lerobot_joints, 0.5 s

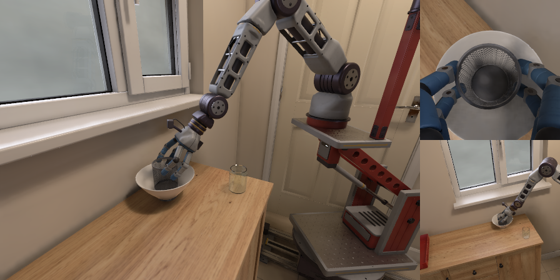R joints -19 51 101 0 -13 90, 927 241 910, 62 22 -76, 33 -94 0, 71, tips 18 -46 147, 18 41 146, -18 40 146, -18 -43 147. Torso joints 497. Camera 830 801 1213, -7 -93 -35, -100 8 1
{"j1.pos": -19.2, "j2.pos": 51.1, "j3.pos": 100.6, "j4.pos": -0.3, "j5.pos": -12.7, "j6.pos": 90.2, "grip.pos": 56, "thumb_x.pos": 18.4, "thumb_y.pos": -46.0, "thumb_z.pos": 146.6, "index_x.pos": 18.4, "index_y.pos": 41.1, "index_z.pos": 146.3, "middle_x.pos": -18.4, "middle_y.pos": 40.4, "middle_z.pos": 146.4, "ring_x.pos": -18.4, "ring_y.pos": -43.4, "ring_z.pos": 146.8, "t1.pos": 496.9}

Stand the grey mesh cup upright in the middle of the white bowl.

{"j1.pos": -19.2, "j2.pos": 52.3, "j3.pos": 100.4, "j4.pos": -0.3, "j5.pos": -13.7, "j6.pos": 90.1, "grip.pos": 51, "thumb_x.pos": 18.4, "thumb_y.pos": -44.4, "thumb_z.pos": 146.6, "index_x.pos": 18.4, "index_y.pos": 37.1, "index_z.pos": 146.3, "middle_x.pos": -18.4, "middle_y.pos": 36.4, "middle_z.pos": 146.4, "ring_x.pos": -18.4, "ring_y.pos": -37.8, "ring_z.pos": 146.8, "t1.pos": 497.0}
